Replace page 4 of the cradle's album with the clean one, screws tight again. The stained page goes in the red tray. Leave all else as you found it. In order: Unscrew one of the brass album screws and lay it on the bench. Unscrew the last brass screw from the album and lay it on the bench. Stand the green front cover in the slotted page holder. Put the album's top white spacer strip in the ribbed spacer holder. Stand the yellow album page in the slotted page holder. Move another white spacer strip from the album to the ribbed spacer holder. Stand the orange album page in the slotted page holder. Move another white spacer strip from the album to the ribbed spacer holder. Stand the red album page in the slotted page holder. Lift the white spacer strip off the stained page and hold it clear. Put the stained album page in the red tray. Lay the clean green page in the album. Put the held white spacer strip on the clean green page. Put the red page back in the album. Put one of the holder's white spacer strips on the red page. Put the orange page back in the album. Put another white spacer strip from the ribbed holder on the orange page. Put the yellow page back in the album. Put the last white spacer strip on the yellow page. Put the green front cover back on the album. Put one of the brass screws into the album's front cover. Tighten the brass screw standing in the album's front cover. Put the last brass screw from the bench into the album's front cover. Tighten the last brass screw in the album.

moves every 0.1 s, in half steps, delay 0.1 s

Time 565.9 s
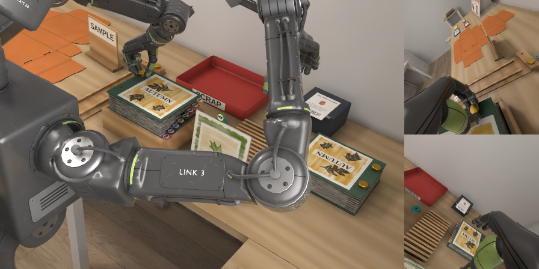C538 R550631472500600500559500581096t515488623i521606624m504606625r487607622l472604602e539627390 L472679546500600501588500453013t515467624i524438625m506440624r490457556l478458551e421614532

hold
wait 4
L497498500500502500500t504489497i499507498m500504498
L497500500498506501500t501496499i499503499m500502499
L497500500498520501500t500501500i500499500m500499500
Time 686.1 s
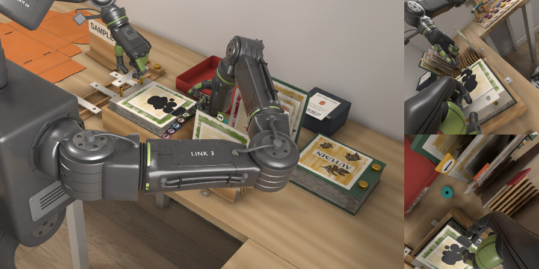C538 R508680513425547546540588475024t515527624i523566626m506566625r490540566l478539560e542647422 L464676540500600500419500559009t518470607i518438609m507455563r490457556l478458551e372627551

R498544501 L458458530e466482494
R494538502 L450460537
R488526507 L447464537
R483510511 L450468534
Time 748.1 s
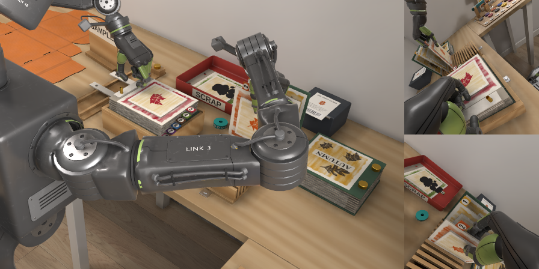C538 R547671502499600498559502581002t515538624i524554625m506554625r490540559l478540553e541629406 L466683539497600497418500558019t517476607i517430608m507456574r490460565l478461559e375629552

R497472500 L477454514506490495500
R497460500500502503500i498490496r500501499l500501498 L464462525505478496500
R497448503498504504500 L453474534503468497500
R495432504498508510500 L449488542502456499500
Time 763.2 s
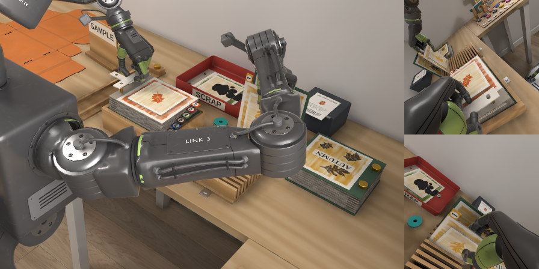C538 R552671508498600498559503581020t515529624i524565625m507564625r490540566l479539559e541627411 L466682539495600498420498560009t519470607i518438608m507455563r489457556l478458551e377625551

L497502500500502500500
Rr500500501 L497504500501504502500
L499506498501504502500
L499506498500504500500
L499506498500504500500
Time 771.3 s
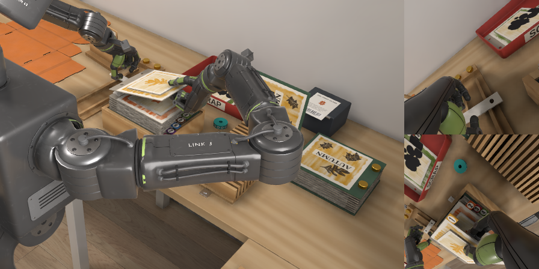C538 R493673518421517559516598493002t515537624i523554625m506553625r490543556l478542551e542636415 L456707580500600500442500419019t517477607i517430607m506456574r490460566l479460559e371629552

R499506498 L497514500
R499504498 L497508500
R500504500
R500502500 L499500498
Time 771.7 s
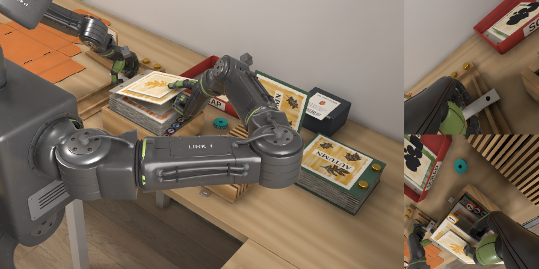C538 R493675518421517559516599494002t515537624i523554625m506553625r490543556l478542551e542637415 L456710580500600500442500419019t517477607i517430607m506456574r490460566l479460559e371630552

R499502498
R496502495
R497502497
hold
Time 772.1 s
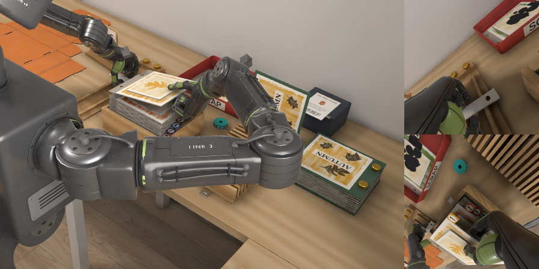C538 R493675517421516559516599494002t515537624i523554625m506553625r490543556l478542551e542638415 L456710580500600500442500419019t517477607i517430607m506456574r490460566l479460559e371630552

R500500500
hold
hold
hold
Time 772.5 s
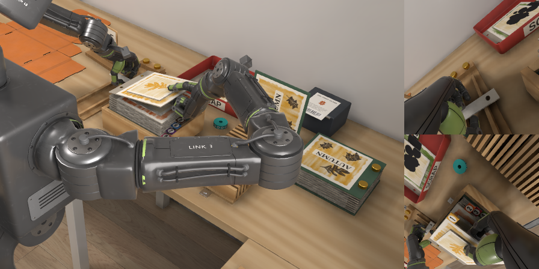C538 R493676518421516559516599494002t515537624i523554625m506553625r490543556l478542551e542638415 L456710580500600500442500419019t517477607i517430607m506456574r490460566l479460559e371630552

Lt500495500i500505501
hold
Li501505500
Li501506500
Lt501498500i501506500
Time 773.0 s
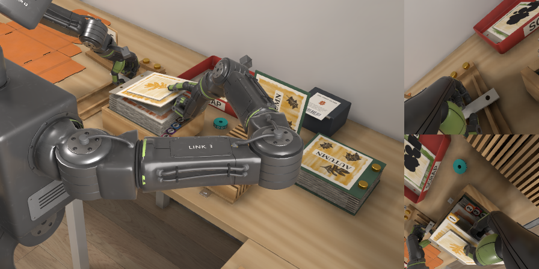C538 R493676518421517559516599494002t515537624i523554625m506553625r490543556l478542551e542638415 L456710580500600500442500419011t517472607i518437608m506456574r490460566l479460559e371630552

Lt500503500i500505500
Lt500501499i500501499
Rt500514495m500491496 Lt500497498i501503497m500500498r500500499l500500499
Lt500493498i501504497m500500497r500500497l500500497
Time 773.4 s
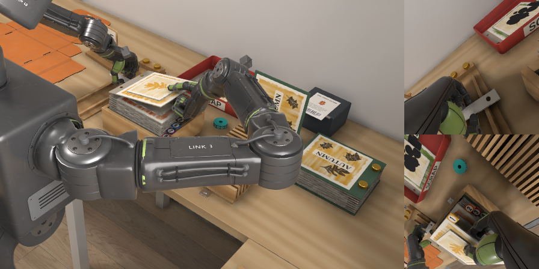C538 R493676518421517559516599494002t515537624i523554625m506553625r490543556l478542551e542638415 L456710580500600500442500419011t517473606i518439608m506456574r490460566l479460559e371630552

Li501505497
Li501507497m500500497r500500497
Lt501495498m500500497r500500497l501499498
Lm500500497l501499498
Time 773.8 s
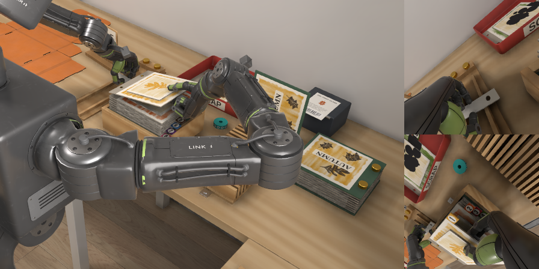C538 R493676518421517559516599494002t515537624i523554625m507553625r490543556l478542551e542638415 L456710580500600500442500419008t517470607i518439607m506456569r490460561l479460555e371630552

Li501507498m500500497r500500497l501499498
Lm500500497l500500498
Lm500500497r500499497l500500498
hold
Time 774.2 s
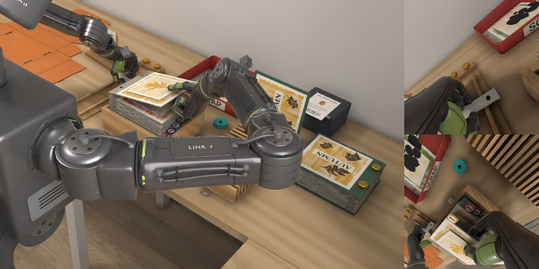C538 R493676518421517559516599494002t515537624i523554625m507553625r490543556l478542551e542638415 L456710580500600500442500419008t518470607i518439608m506456566r490459558l479459553e371630552

Lm500500497r500499498l500499498
hold
Lt500496497m500499498r500499498
hold
hold
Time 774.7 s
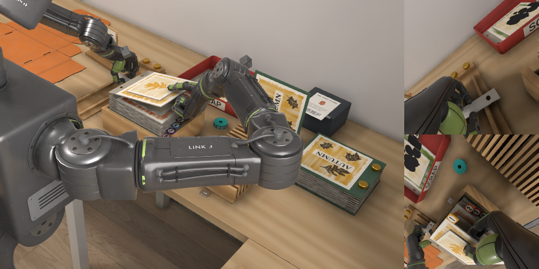C538 R493676518421517559516599494002t515537624i523554625m507553625r490543556l478542551e542638415 L456710580500600500442500419008t518470607i518439608m506455563r490458556l478458551e371630552

R500496497491498492500t500507498i500497499m499495498 L500498500
R503494500479496484500t499500500i500499500m500499500 L500494500
R511492507475496476500t500498500i500502500m500502500 L499484498
R520494512477500475500t500496500i500504500m500504500e488456544 L499472498
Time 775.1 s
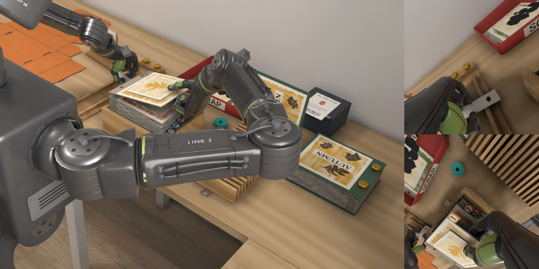C538 R495676518423535553529594481005t514535625i523555625m507555626r490543556l478542551e541633421 L456708580500600500442500419008t518470607i518439608m506455563r490458556l478458551e371630552

R528496518483502480500t501492499i500510499m500511499r500499502l500499501 L499456496500502500500
R531498521488504486500t501493500i500509500m500511500r500500504l501497503 L496446493500506500500e489470493
R533500517492504491500t500497500i500506500m500507500r500499504l501498505 L494440487500516500500
R533502511496502493500m500501500r500497504 L492438478500526500500
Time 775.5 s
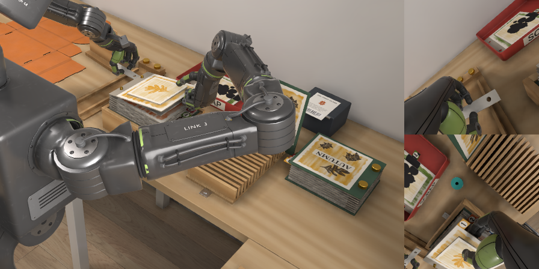C538 R502676522428545552537589473022t515528624i523565625m507565625r490542560l479539554e539628428 L456698579500600500437500422008t518470607i518439608m506455563r490458556l478458551e367624551

R532506504t500501500r500497504l500500502 L486440468500538500500
R531510497r500499505l500500502 L481444461500548500500
R528510500 L481444459500554500500
R524508506r500500502l500500502 L484448459500554500500e460494489
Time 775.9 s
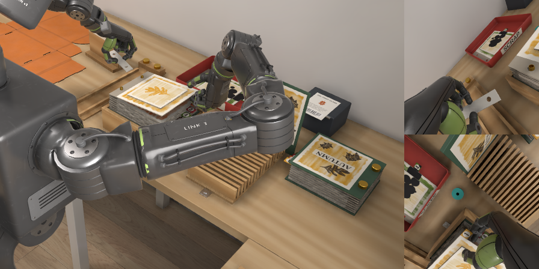C538 R509678523429547552538588473020t515529624i524565625m507563625r490540565l478539557e539629428 L452685571500600500413500451008t518470607i518439608m506455563r490458556l478458551e357621548

R520508515r500500501 L486454462500556500500e470498492
R517508520m499502501l501500502 L488464463500556500500e478506495
R510512518 L492472465500556500500
R503516510m500502501 L495480465500556500500
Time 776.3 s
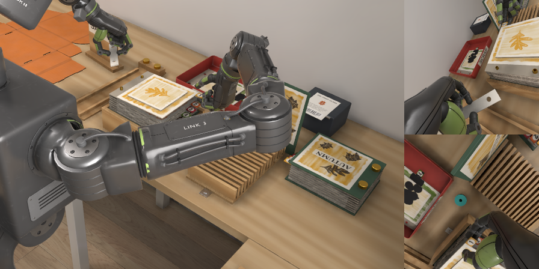C538 R512681527428547552538588473021t515529624i524565625m506565626r490540566l479539559e538631432 L450678564500600500401500485008t518470607i518439608m506455563r490458556l478458551e352622547

R504514502 L497484466500554500500
R506512495m500500499 L497484466500554500500
R513506487m500499499 L497484466500556500500
R517496483 L499484467500554500500e522506508
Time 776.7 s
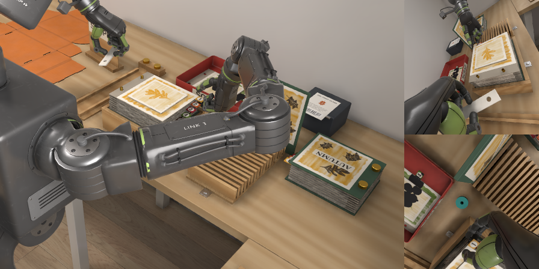C538 R514684527429547552538588473021t515529624i524565625m506565625r490540566l479539559e539633431 L449675557500600500403500525008t518470607i518439608m506455563r490458556l478458551e353626548

R516478484 L498484470500550500500e526500507
R511456488 L498486473501544502500
R506432492e496468495 L499490480500534500500
R500414497e493460501 L497492487500522500500t500495496i501506498r499499500
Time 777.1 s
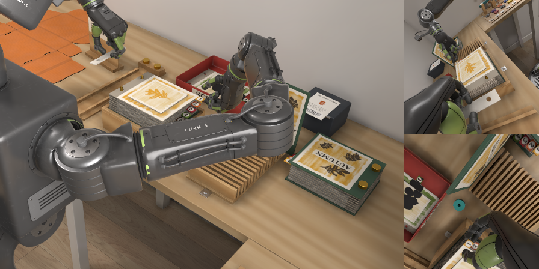C538 R517675524429547552538588473021t515529624i524565625m506564625r490540566l479539559e539629429 L449673552500600500416500555008t518470607i518439608m506455563r490458556l478458551e358626550

R500408500e490458506 L496496493500510500500
R504412499501494494500
R520426499502478483500 L499498498500500500500
R534442500505462472500
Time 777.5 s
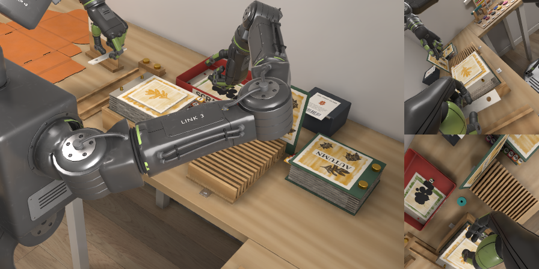C538 R519658524428551548545586476021t515529624i524565625m506564625r490540566l479539559e536621431 L449672551500600500419500559008t518470607i519439608m506455563r490457556l478458551e359626550

R547454500506450464500 L500498500
R552460500508446457500
R552464500508444454500
R553466498507442452500
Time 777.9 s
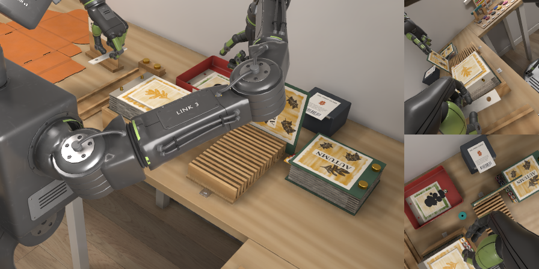C538 R530650524432570523572569503021t515529624i524565625m506564625r490540566l479539559e533616437 L449672551500600500419500559008t518470607i519439608m506455563r490457556l478458551e359626550

R551476496506442454500e486478512
R553486495508442454500e494484499
R553492492508442454500
R552498490507442455500
